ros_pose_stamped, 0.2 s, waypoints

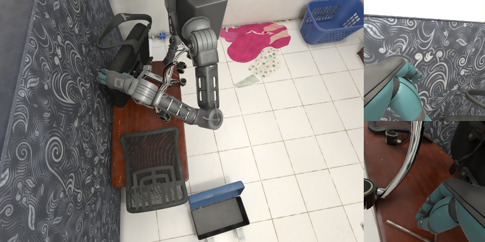R 90 -129 421, -7 13 -99, 88 48 0, 0, tips 15 42 124, 23 52 125, 6 50 125, -10 41 61. L 418 252 1070, 2 -66 -75, -89 33 -31, 96, tips 15 12 123, 21 -106 124, 4 -106 125, -13 -107 122. Base. Camera 322 794 1839, -12 -32 -94, -95 32 1
right_pose: {position: {x: 0.0896, y: -0.1290, z: 0.4209}, orientation: {x: -0.508, y: -0.858, z: -0.036, w: 0.063}}
right_gripper: {position: 0.0000}
right_thumb: {thumb_x: 0.0155, thumb_y: 0.0425, thumb_z: 0.1244}
right_index: {index_x: 0.0235, index_y: 0.0517, index_z: 0.1254}
right_middle: {middle_x: 0.0059, middle_y: 0.0504, middle_z: 0.1254}
right_ring: {ring_x: -0.0102, ring_y: 0.0414, ring_z: 0.0607}
left_pose: {position: {x: 0.4184, y: 0.2524, z: 1.0697}, orientation: {x: 0.493, y: -0.795, z: 0.306, w: 0.178}}
left_gripper: {position: 0.0960}
left_thumb: {thumb_x: 0.0150, thumb_y: 0.0120, thumb_z: 0.1231}
left_index: {index_x: 0.0211, index_y: -0.1056, index_z: 0.1242}
left_middle: {middle_x: 0.0040, middle_y: -0.1062, middle_z: 0.1253}
left_ring: {ring_x: -0.0126, ring_y: -0.1069, ring_z: 0.1215}
base: {forward: 0.0000, left: 0.0000, turn_left: 0.000}

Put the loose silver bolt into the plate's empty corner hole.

right_pose: {position: {x: 0.0893, y: -0.1292, z: 0.4206}, orientation: {x: -0.508, y: -0.858, z: -0.036, w: 0.063}}
right_thumb: {thumb_x: 0.0155, thumb_y: 0.0405, thumb_z: 0.1254}
right_index: {index_x: 0.0245, index_y: 0.0577, index_z: 0.1274}
right_middle: {middle_x: 0.0059, middle_y: 0.0464, middle_z: 0.1214}
right_ring: {ring_x: -0.0102, ring_y: 0.0415, ring_z: 0.0607}
left_pose: {position: {x: 0.4183, y: 0.2524, z: 1.0696}, orientation: {x: 0.493, y: -0.795, z: 0.306, w: 0.178}}
base: {forward: 0.0001, left: 0.0002, turn_left: 0.000}
